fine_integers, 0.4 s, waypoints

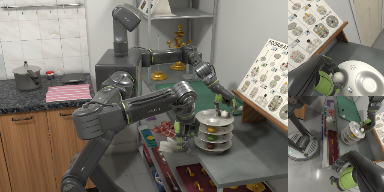R 279 -380 223, -7 -22 -97, 26 94 -23, 18, tips 15 31 124, 23 63 126, 6 63 125, -10 40 66, -21 39 60. L 489 5 172, 1 -12 -99, -99 14 -2, 29, tips 15 -25 124, 24 -68 125, 6 -68 125, -10 -43 56, -22 -42 51. Base. Camera 238 -1361 800, -8 92 -37, 100 8 -1
27872,-37951,22269,-4141,-30550,3515,1767,1495,3059,12441,2332,6342,12569,607,6309,12534,-1012,4042,6604,-2113,3898,5966,48883,480,17203,20033,-23157,1512,2851,1471,-2490,12415,2369,-6841,12487,568,-6841,12474,-977,-4299,5587,-2211,-4198,5104,0,0,0

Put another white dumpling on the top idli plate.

27887,-37943,22264,-4144,-30567,3532,1747,1486,3154,12441,2333,6337,12570,599,6282,12510,-1018,4072,6591,-2079,3896,5963,48790,430,17516,20138,-23072,1536,3612,1467,-1948,12413,2364,-7212,12485,569,-7297,12468,-977,-4199,5687,-2211,-4098,5204,-4,-17,-2
